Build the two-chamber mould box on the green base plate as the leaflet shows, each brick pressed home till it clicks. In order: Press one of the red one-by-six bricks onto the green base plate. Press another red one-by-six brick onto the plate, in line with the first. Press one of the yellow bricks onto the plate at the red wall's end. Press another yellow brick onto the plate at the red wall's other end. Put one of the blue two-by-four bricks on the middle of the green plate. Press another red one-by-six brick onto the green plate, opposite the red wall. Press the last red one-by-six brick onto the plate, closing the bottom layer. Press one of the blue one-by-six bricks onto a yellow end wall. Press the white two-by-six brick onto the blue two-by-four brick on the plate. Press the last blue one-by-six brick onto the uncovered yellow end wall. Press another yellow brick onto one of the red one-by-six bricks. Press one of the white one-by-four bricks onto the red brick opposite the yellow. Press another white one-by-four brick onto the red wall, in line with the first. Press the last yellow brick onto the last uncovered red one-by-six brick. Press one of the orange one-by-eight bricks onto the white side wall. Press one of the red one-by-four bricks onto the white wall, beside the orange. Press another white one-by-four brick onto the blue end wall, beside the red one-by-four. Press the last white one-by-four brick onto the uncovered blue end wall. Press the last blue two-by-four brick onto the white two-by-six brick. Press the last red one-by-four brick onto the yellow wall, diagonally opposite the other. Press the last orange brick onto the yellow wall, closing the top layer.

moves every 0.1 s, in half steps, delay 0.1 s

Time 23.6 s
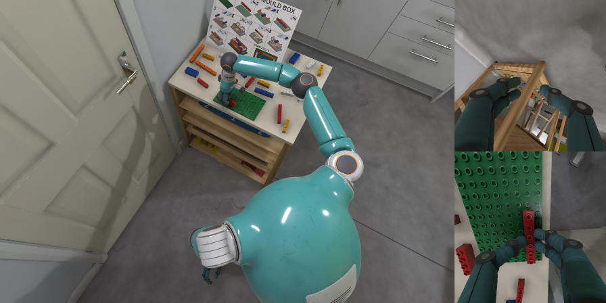C566 R507761431499600498450498413010t500486645i512513646m488513646e575697401 L489900238505566425579543543030t500524646i512477647m488477647e479787277

R500520500501500498500
R500526500
R500530500t500516493i500486494m500486494
R500528500t500517492i500485494m500485494
Rt500520491i500484493m500484493
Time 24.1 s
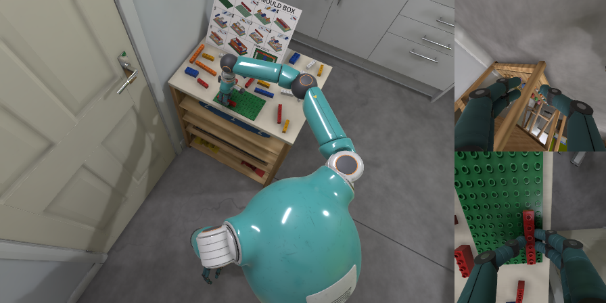C566 R507762431499600499450498414010t500486644i512513646m488513646e575698401 L489900238505567425579543544030t500524646i512477647m488477647e479787277

Rt500522489i500483492m500483492
Rt500523488i500482492m500482492
Rt500524488i500481492m500481492
R500524500t500519491i500485494m500485494
R500514500t500507497i500495498m500495498
R500504500t500499500i500501500m500501500
R500502500t500498500i500502500m500502500
R500498500t500497500i500503500m500503500
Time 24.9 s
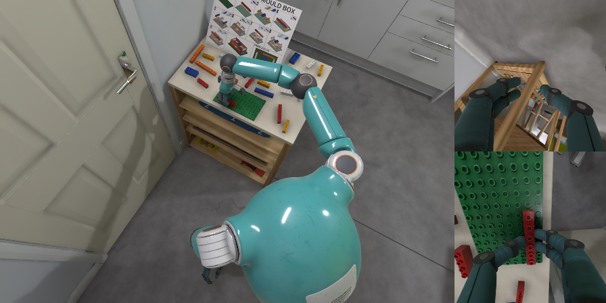C566 R507763431499600498450498413013t500484644i512514646m488514646e575698401 L489900238505566425579543544030t500524646i512477647m488477647e479787277

R500488500t500497500i500503500m500503500
R503474499500502500500t500496500i500504500m500504500
R516464495500508500500t500497501i500504501m500504501
R536464491500516500500t500497501i500504501m500504501
R561474486500528500500e571470514
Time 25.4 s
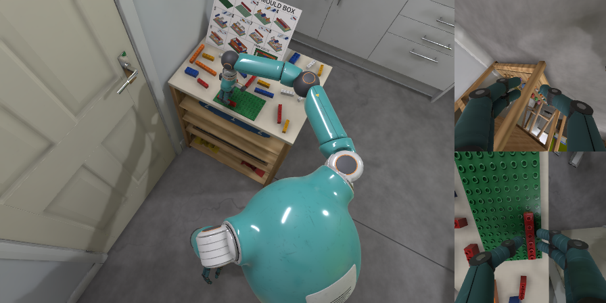C566 R511756430499600499445498417023t500479645i512519646m488519646e580694402 L489900238505566425579543544030t500524646i512477647m488477647e479787277

R580486480500540500500i500502500m500502500
R588494478500548500500t500499500
R589498476498554499500
R586500477498556499500
R583500478499558497500
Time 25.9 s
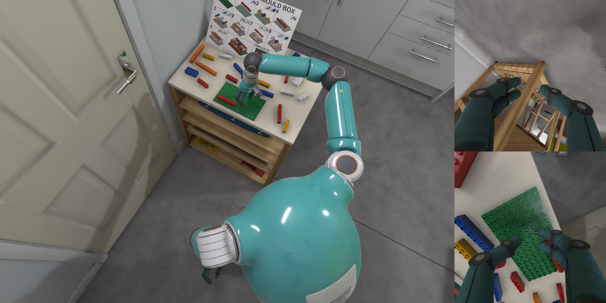C566 R531754424498600500417498445026t500478645i512521646m488521646e600690404 L489900238505566425579543543030t500524646i512477647m488477647e479787277

R585500478499558497500e580484485
R585502478498556499500e582484479
R585500478498552499500e580490476
R583502478499548497500e577492472
R575504480498540499500e566492471
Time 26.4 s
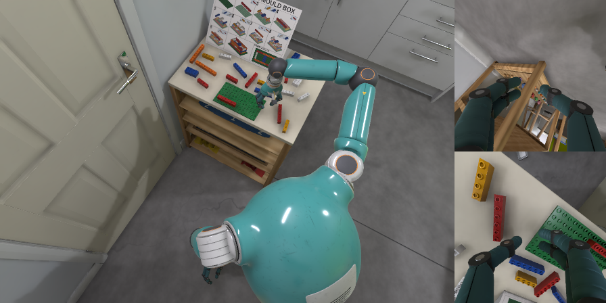C566 R554754418499600500400499493026t500478645i512521646m488521646e624687399 L489900238505566425579543543030t500524646i512477647m488477647e479787277

R562504485500528500500
R543506491500518500500
R526510493498510499500
R511510497
R503510499
